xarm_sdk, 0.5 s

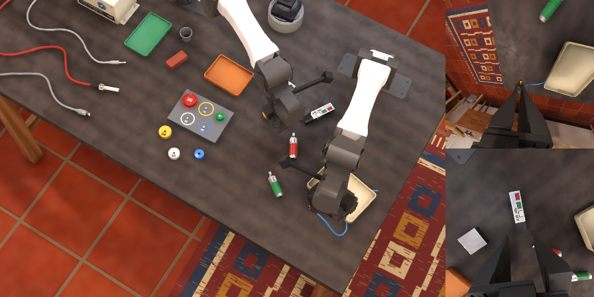R 274 179 56, -14 25 -96, 58 81 13, 44. L 537 317 130, 26 13 -96, -92 32 -21, 8. Camera 1154 408 1799, -36 -19 -91, -45 89 -1
right.set_servo_cartesian([273.8, 179.0, 56.4, 172.4, -15.0, 146.5])
right.set_gripper_position(498)
left.set_servo_cartesian([536.6, 317.5, 130.2, -167.7, 11.6, -106.5])
left.set_gripper_position(88)

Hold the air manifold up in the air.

right.set_servo_cartesian([272.8, 190.2, 29.3, 173.2, -15.3, 146.7])
left.set_gripper_position(0)
